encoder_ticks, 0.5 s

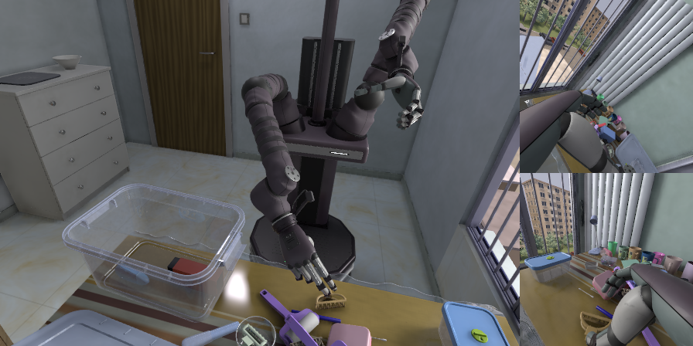R joints -4 74 16 53 22 18 -33, 792 91 94, -2 57 -82, 93 30 19, 70, tips 15 0 140, 24 84 141, 6 84 141, -9 32 70, -22 32 63. L joints 15 -13 26 131 43 -14 35, 561 163 474, 69 -68 -24, -66 -73 17, 114, tips 15 24 137, 21 -109 141, 4 -109 141, -13 -110 136, -28 -111 118. Torso joints 536. Camera 1330 43 688, -84 -19 -51, -24 97 2
2008,2886,2235,2653,2304,2250,1677,70,15,0,140,24,84,141,6,84,141,-9,32,70,-22,32,63,2214,1896,2348,3544,2538,1894,2450,114,15,24,137,21,-109,141,4,-109,141,-13,-110,136,-28,-111,118,536

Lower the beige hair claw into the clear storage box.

2014,2958,2256,2592,2287,2249,1656,70,15,0,140,24,85,140,6,84,141,-9,32,70,-22,31,63,2214,1896,2348,3544,2538,1894,2450,114,15,24,137,21,-109,141,4,-109,141,-13,-110,136,-28,-111,118,536
